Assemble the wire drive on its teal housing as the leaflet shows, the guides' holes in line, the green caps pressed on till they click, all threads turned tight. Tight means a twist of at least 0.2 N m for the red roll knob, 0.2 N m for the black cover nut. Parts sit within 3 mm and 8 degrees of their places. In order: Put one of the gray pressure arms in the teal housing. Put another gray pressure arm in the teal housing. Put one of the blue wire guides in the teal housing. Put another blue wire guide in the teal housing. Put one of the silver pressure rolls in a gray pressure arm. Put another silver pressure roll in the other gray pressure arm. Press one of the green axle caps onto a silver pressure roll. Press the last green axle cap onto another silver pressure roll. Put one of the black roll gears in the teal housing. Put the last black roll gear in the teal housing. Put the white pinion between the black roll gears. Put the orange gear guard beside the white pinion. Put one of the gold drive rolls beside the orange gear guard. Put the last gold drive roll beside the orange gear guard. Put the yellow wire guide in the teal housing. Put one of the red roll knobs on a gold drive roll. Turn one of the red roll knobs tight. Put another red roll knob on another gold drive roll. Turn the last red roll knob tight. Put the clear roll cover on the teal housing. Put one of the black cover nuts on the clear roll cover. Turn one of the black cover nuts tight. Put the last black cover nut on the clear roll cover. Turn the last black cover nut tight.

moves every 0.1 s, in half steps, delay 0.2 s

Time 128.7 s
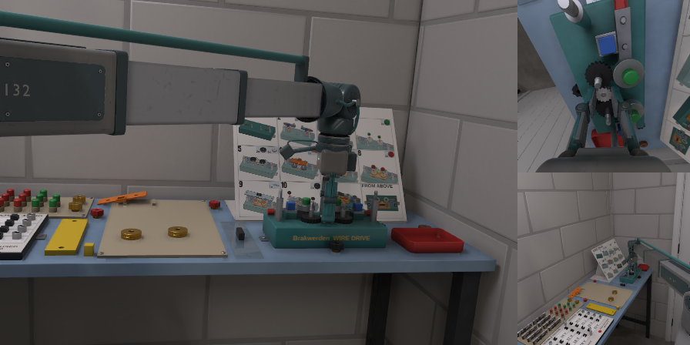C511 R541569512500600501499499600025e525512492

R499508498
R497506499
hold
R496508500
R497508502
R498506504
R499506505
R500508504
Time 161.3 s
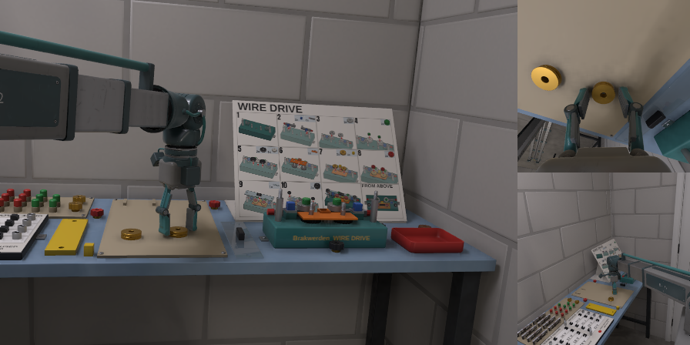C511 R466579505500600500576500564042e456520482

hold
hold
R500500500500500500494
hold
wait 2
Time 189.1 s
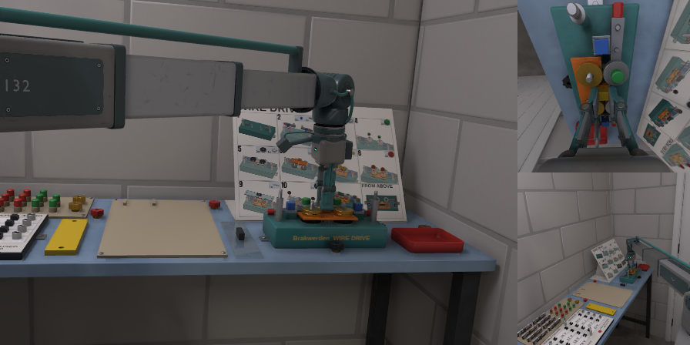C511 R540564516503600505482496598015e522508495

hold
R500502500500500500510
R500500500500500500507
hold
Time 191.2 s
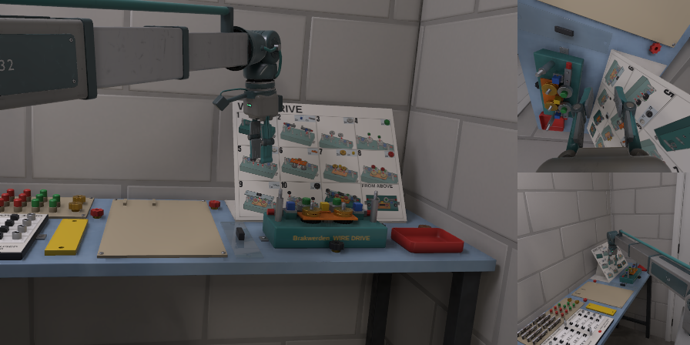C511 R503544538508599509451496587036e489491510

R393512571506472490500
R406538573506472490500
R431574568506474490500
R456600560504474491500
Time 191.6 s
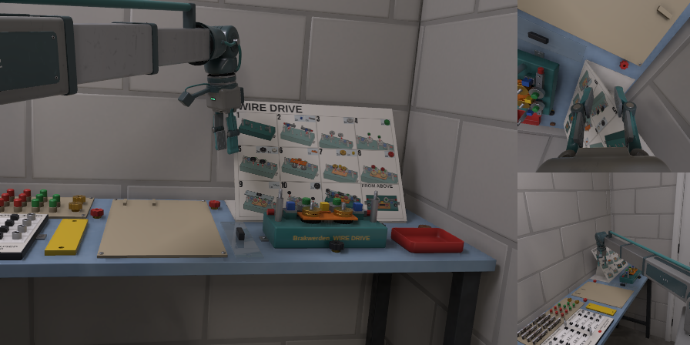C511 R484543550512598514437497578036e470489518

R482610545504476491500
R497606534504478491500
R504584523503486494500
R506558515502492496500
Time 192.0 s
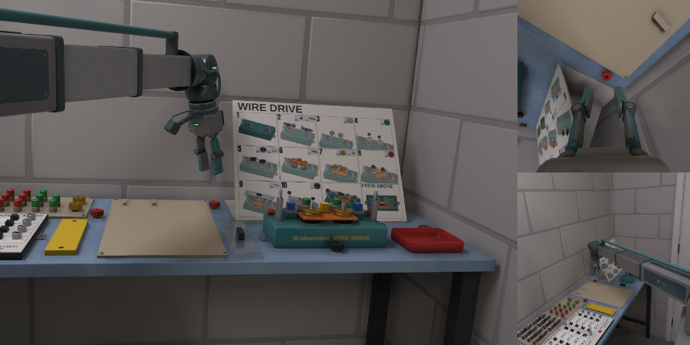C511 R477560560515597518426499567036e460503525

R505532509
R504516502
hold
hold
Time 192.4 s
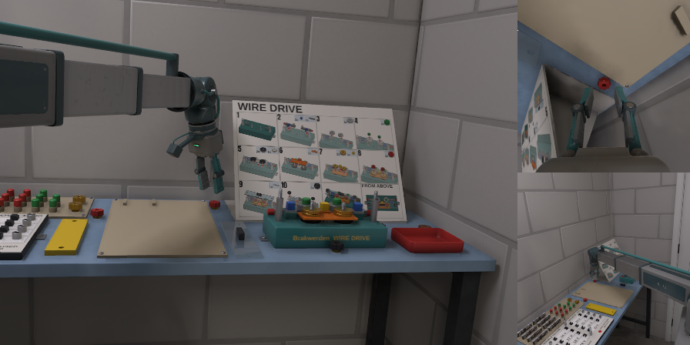C511 R478570563517597520423500564036e460514527

hold
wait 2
R502512503
R503524505
R504532507
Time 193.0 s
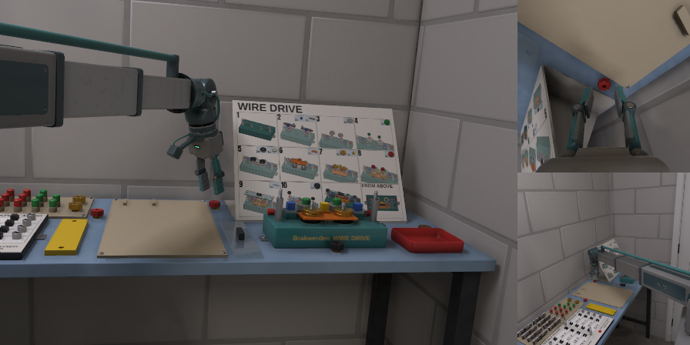C511 R478570562517597520423500564036e460514527

R504532507
R504526507
R503524505
R502520503
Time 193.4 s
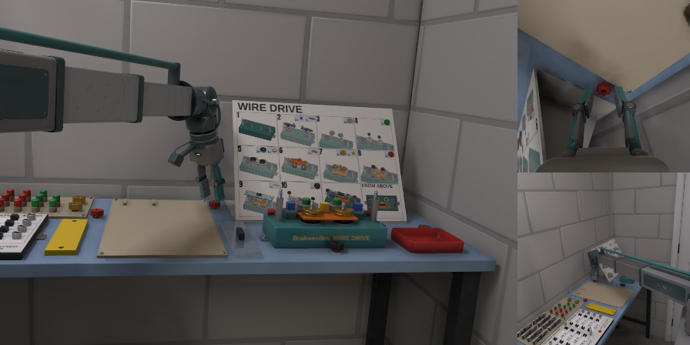C511 R478575564517597520423500564036e461518528

R504514502
R503508501
hold
hold
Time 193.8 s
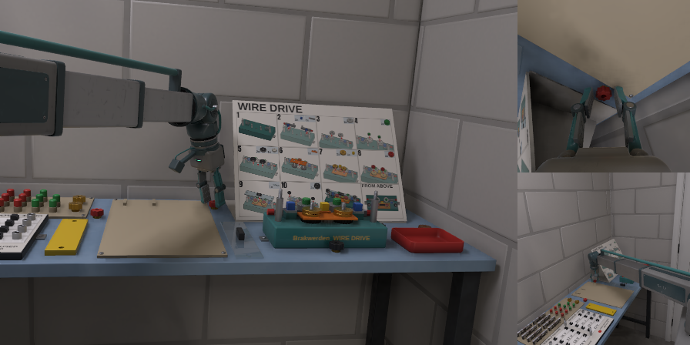C511 R479578564517597520423500564036e462522529

R498500501500500500483
hold
hold
hold
hold
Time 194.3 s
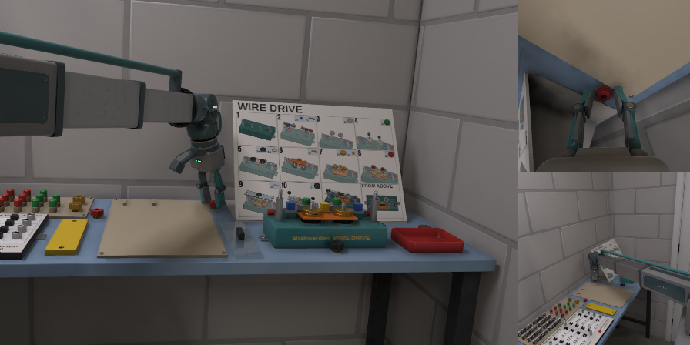C511 R479579564517597520423500564033e462522529

hold
hold
R500500500500500500493
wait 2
R500500500500500500504
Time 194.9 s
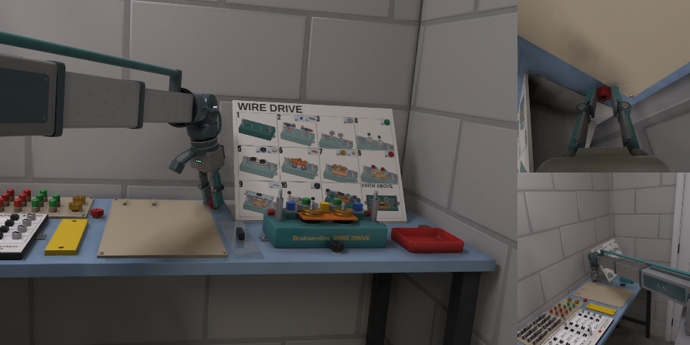C511 R479579564517597520423500564024e462522529

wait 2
R500480500
R498458501
R492424502
R488400500
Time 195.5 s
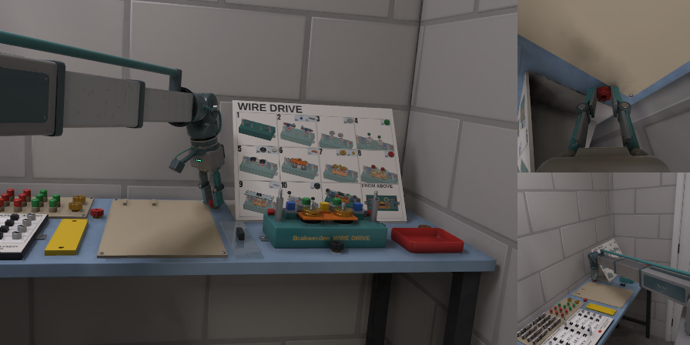C511 R479577564517597520423500564024e461521529

R489380488
R495380468
R513408435498496501500
R530446409496486500500
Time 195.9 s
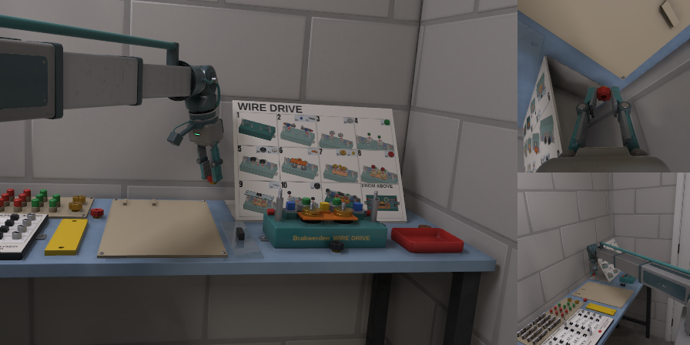C511 R477560564517597520423500564024e460508529

R546478404488460500500
R554494418483432498500
R561500434478414499500
R564502442478406499500
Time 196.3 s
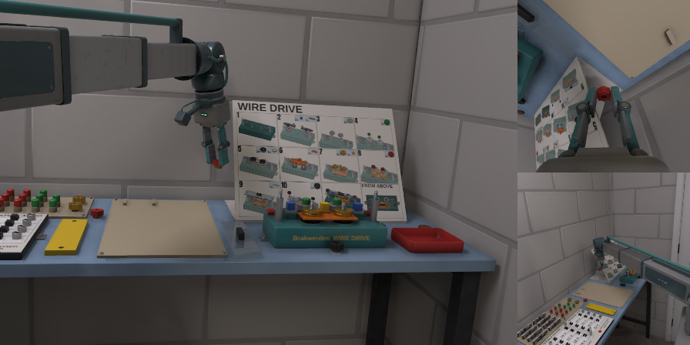C511 R482550549514597519415502553024e464497517

R566500446482404501500
R568498447483402503500
R569500448486402504500
R570500450487402505500
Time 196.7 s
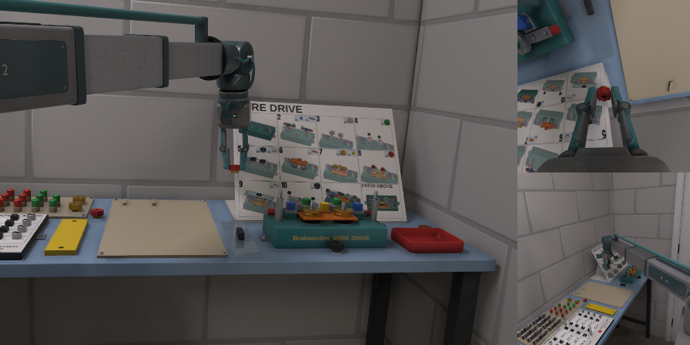C511 R493550539506599513400506500024e477496510

R570500450491402508500
R571498452492402509500
R571500452494400510500
R572500453495400512500
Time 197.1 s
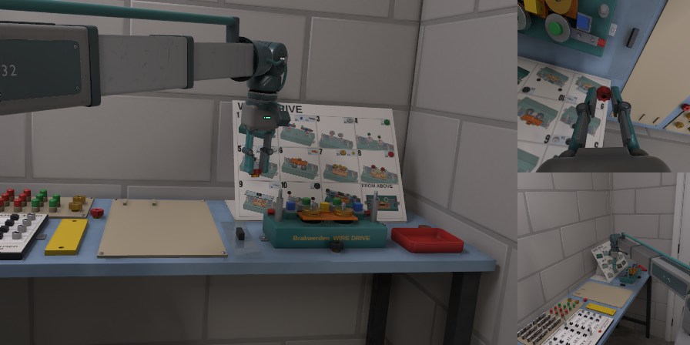C511 R505550531496600506416500446024e492495506

R571500452498402513500
R571500452502402515500
R571502452503402517500
R571506452506404518500
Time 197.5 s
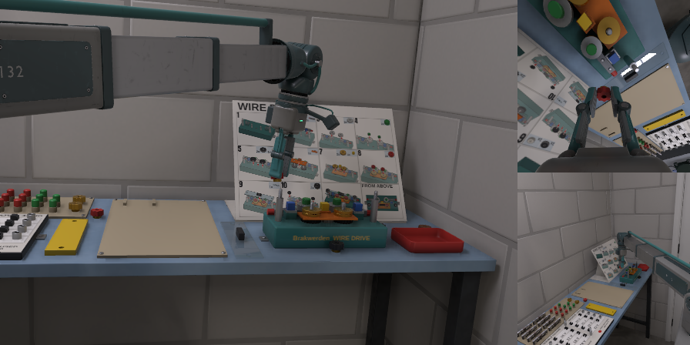C511 R517550522488599499460494408024e508495503

R567510456507410519500
R560514460508420518500
R545520469505442513500
R530524480504466507500
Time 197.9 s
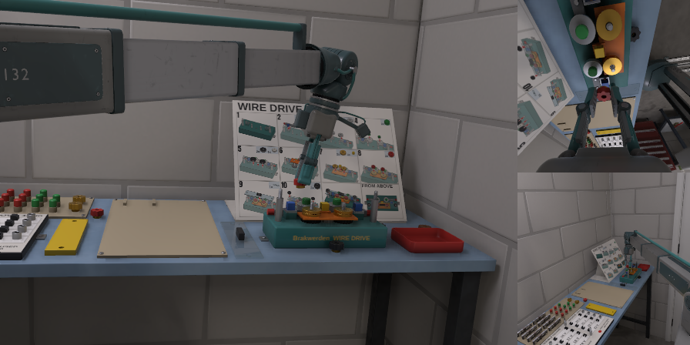C511 R529551514479598493515497401024e523497499

R515522489
hold
R502506499
hold
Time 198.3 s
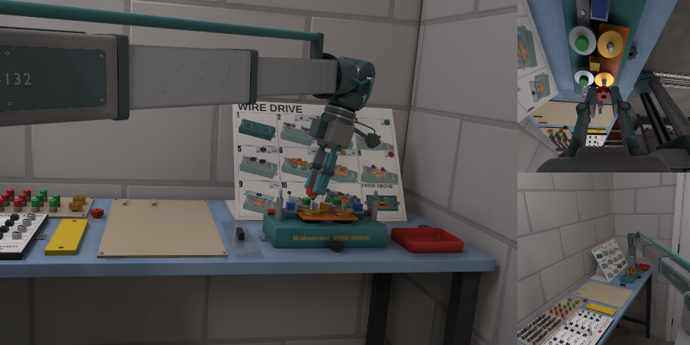C511 R534555511476597491535500406024e531501497

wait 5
R500502500
R500506500
R499510498
R499512498
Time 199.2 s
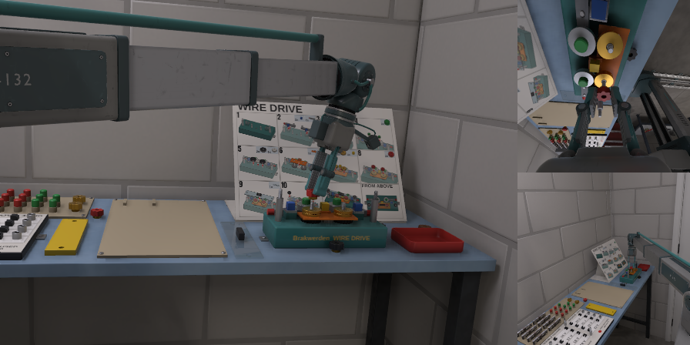C511 R534556511476597491535500406024e531501497

R500512500
R500512500
R500512500
R500512500
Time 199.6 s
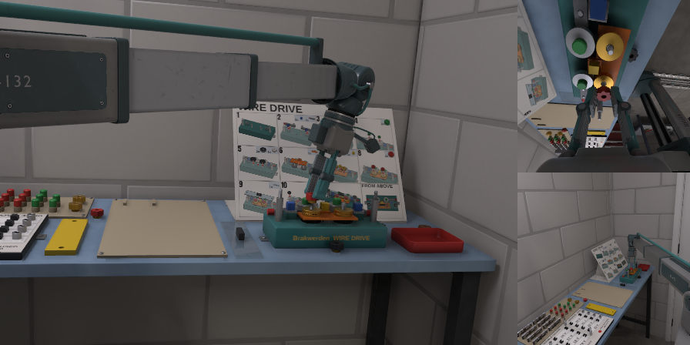C511 R534558511476597491535500406024e531504497

R500510500
hold
hold
R500502500500500500510
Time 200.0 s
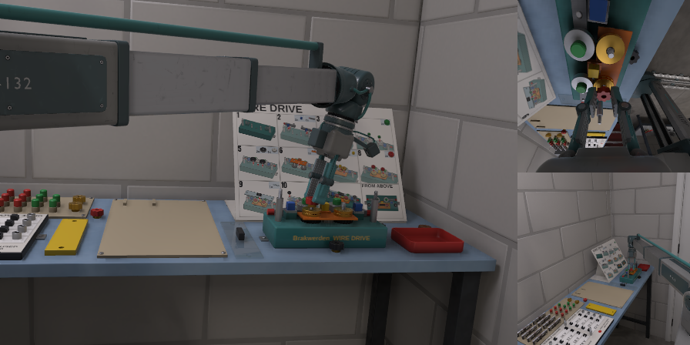C511 R534560511476597491535500406024e531505497

R500502500500500500506
hold
hold
hold
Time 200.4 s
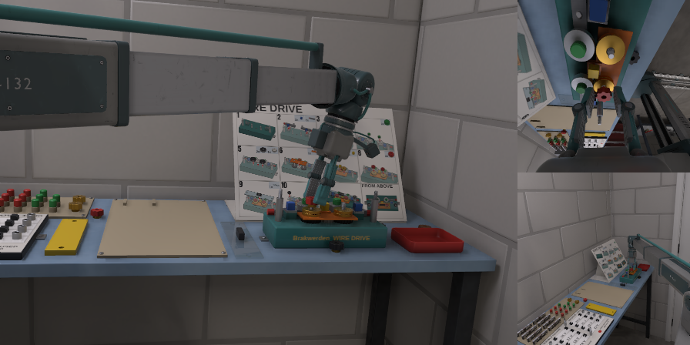C511 R534560511476597491535500406034e531505497

R497500499505500488500
R495500499509500476500
R491500496511500468500
R491500496513500467500
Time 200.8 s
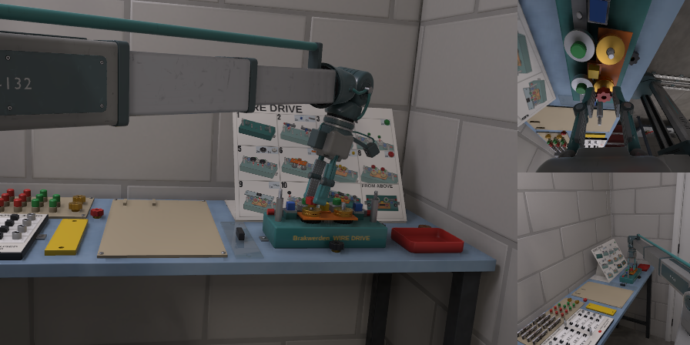C511 R534560511481598493535500406030e528505496

R495500499510500473500
R496500500507500480500
hold
R500502500501500495500
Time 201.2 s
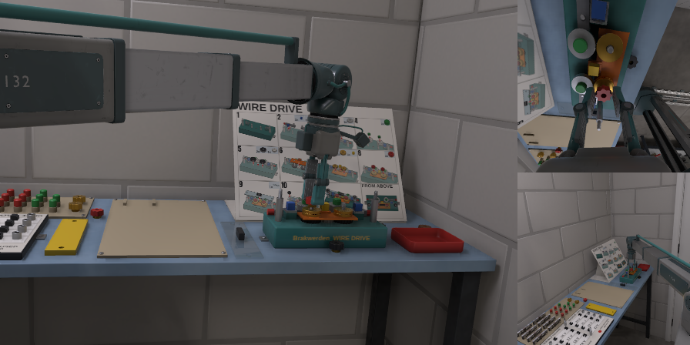C511 R533560510496600499535500406030e520504492

hold
R500502500500500500487
hold
hold
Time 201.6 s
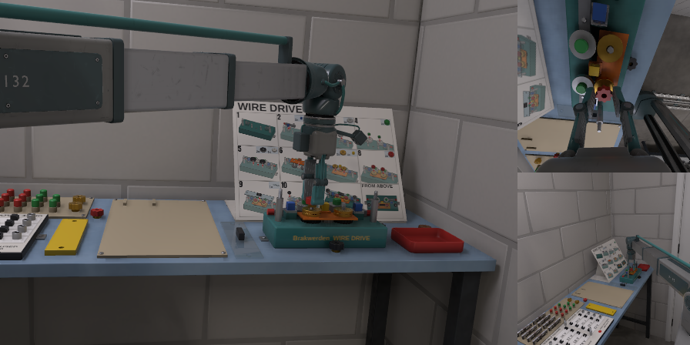C511 R533560510500600500535500406030e517504491

hold
hold
hold
R500500500500500500491
